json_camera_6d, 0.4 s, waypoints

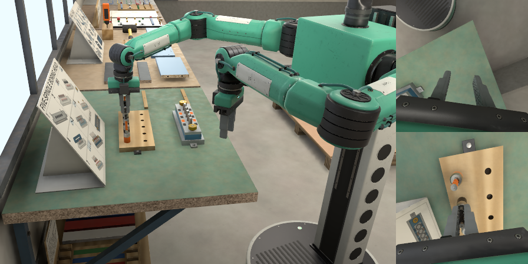R -272 -85 1480, -3 89 45, 98 -6 19, 9. L 83 -5 1131, -4 89 45, -42 40 -82, 42. Base. Camera 675, 4 -89 -46
{"right": {"position": [-0.272, -0.085, 1.480], "rotation": [-0.191, -0.451, 0.872, 0.981, -0.058, 0.185], "gripper": 0.009}, "left": {"position": [0.083, -0.005, 1.131], "rotation": [0.907, 0.219, -0.359, -0.419, 0.395, -0.817], "gripper": 0.042}, "base": [0.000, 0.000, 0.000]}

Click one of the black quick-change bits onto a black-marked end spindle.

{"right": {"position": [-0.269, -0.099, 1.473], "rotation": [-0.191, -0.451, 0.872, 0.981, -0.058, 0.184], "gripper": 0.000}, "left": {"position": [0.083, -0.005, 1.131], "rotation": [0.907, 0.219, -0.359, -0.419, 0.396, -0.817], "gripper": 0.042}, "base": [0.000, 0.000, 0.000]}
